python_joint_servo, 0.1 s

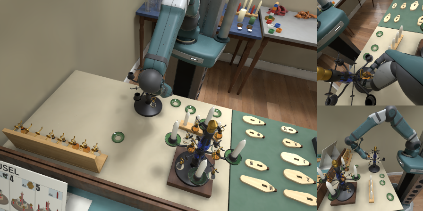R joints -11 44 83 91 -81, 464 50 217, -44 -70 -57, -43 72 -55, 13, tips 15 28 124, 15 65 126, 7 45 63. Torso joints 651. Base. Camera 1024 338 785, -62 -29 -73, -49 87 8
arm.servo_j([-0.199, 0.764, 1.457, 1.593, -1.413])
arm.gripper.move(0.013)
arm.move_thumb(0.015, 0.028, 0.124)
arm.move_index(0.015, 0.065, 0.126)
arm.move_middle(0.007, 0.045, 0.063)
torso.move(0.651)
base.move(0.000, 0.000, 0.000)

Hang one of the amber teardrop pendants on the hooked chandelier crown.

arm.servo_j([-0.196, 0.760, 1.463, 1.586, -1.413])
arm.gripper.move(0.000)
arm.move_thumb(0.016, 0.036, 0.123)
arm.move_index(0.016, 0.056, 0.124)
